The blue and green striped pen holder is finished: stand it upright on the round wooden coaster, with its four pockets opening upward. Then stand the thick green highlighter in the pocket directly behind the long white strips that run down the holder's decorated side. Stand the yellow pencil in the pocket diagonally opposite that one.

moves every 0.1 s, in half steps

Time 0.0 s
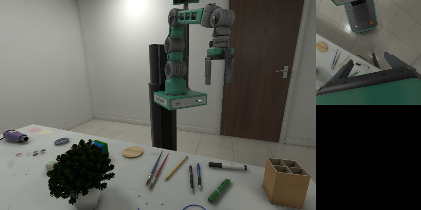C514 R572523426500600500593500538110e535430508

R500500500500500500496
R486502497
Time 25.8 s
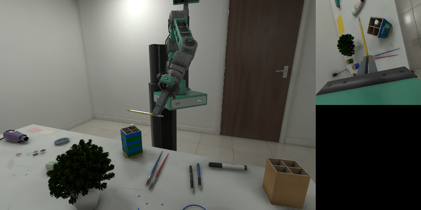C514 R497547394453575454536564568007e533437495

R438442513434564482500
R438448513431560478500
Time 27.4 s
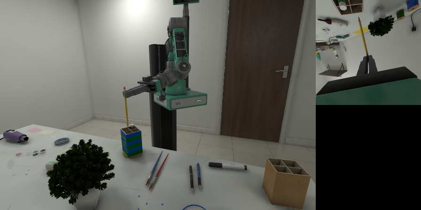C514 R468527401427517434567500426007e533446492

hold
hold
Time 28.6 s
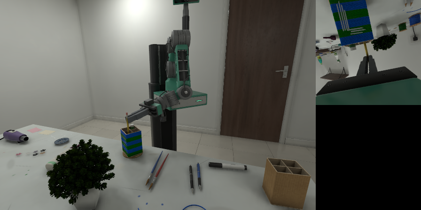C514 R468556400427517434567500426007e534468472

R499526502
R500514500
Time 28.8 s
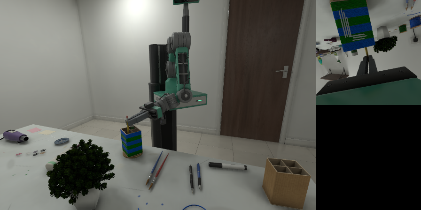C514 R468559401427517434567500426007e534470470

hold
R500502500500500500522
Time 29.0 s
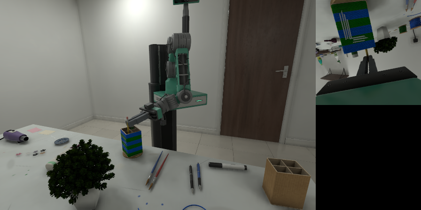C514 R468559401427517434567500426007e534471470

R500502500
R500504500
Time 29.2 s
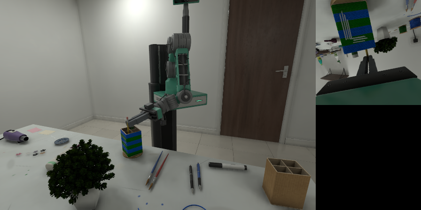C514 R468560401427517434567500426010e534471470

hold
hold
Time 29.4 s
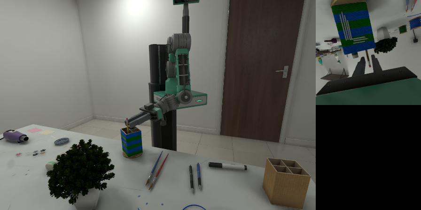C514 R468560401427517434567500426028e534471470

hold
hold
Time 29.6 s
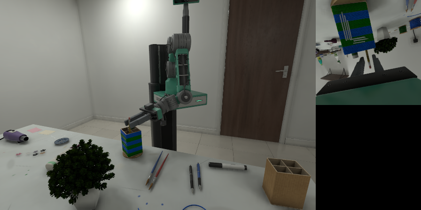C514 R468560401427517434567500426029e534471470

hold
R511492511
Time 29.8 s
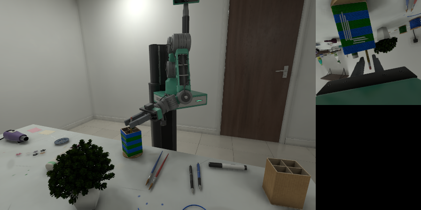C514 R468560401427517434567500426029e534471470

R524480522
R537458533
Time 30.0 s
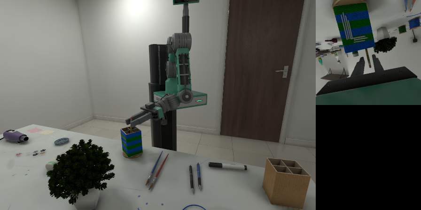C514 R470558402427517434567500426029e536470471

R538438536
R533420532
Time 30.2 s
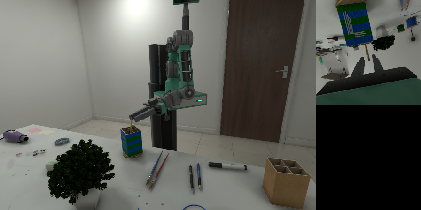C514 R473553406427517434567500426029e538465476

R523412524
R513414511
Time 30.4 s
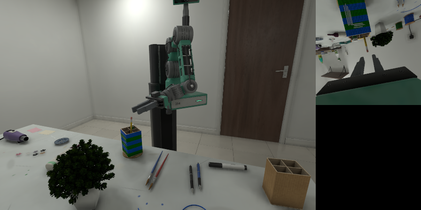C514 R476545408427517434567500426029e539458483

R507424505
R502444501
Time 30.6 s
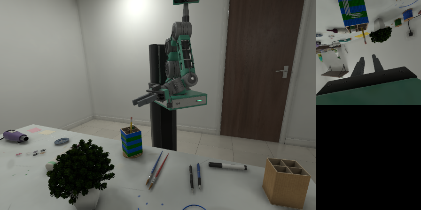C514 R477537409427517434567500426029e538452489

R499462502
R498480499
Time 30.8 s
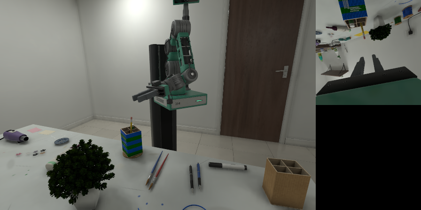C514 R477534409427517434567500426029e537449492

hold
hold
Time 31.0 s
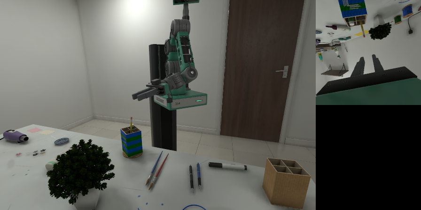C514 R477532409427517434567500426029e537448493

R500500500
hold
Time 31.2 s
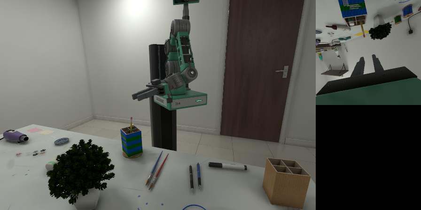C514 R477532409427517434567500426029e537448493

hold
hold
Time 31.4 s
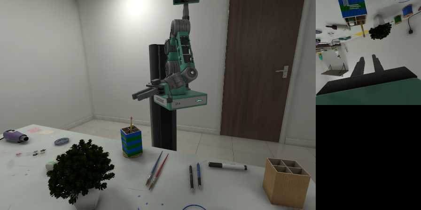C514 R477532409427517434567500426029e537448493

hold
hold
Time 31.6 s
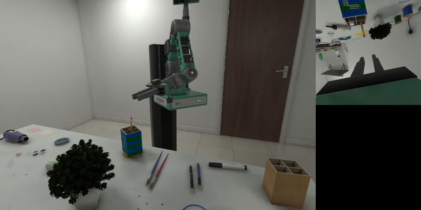C514 R477532409427517434567500426029e537448493

done
